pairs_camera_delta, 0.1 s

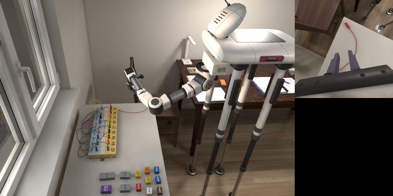R -88 -33 1812, 18 68 71, 69 43 -58, 26. Base. Camera 1907, 2 -83 -56

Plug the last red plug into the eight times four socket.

position x=+44 y=+7 z=+26 rotation rx=+11.1 ry=-2.2 rz=-13.1
